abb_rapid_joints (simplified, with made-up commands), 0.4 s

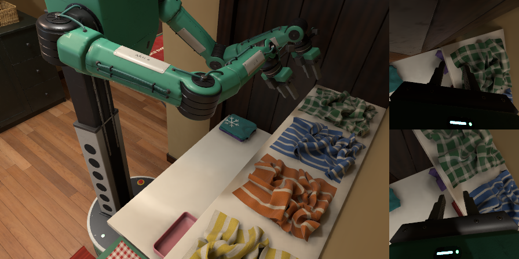R joints 79 1 -91 81 42 -71 29, 681 162 1225, 61 19 -77, 70 -57 42, 40. L joints 39 19 -8 90 15 -94 56, 749 353 1224, 54 8 -84, 66 -65 36, 40. Torso joints 924. Base. Camera 677 -794 1812, -27 70 -66, 92 38 3
T_ROB_R: MoveAbsJ [79.3,1.3,-90.8,80.9,42.3,-70.6,29.2], v10, fine, tool0;
T_ROB_R: g_MoveTo 40.0;
T_ROB_L: MoveAbsJ [38.7,18.8,-7.9,90.0,14.8,-93.8,56.2], v10, fine, tool0;
T_ROB_L: g_MoveTo 40.2;
Set_torso [923.9];
Set_base [0.0,0.0,0.0];

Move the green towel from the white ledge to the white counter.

T_ROB_R: MoveAbsJ [81.4,0.9,-95.5,82.3,41.1,-70.4,19.8], v50, fine, tool0;
T_ROB_R: g_MoveTo 76.0;
T_ROB_L: MoveAbsJ [34.8,16.0,-2.6,93.1,12.9,-90.4,65.4], v60, fine, tool0;
T_ROB_L: g_MoveTo 76.3;
Set_base [-0.1,0.0,0.0];
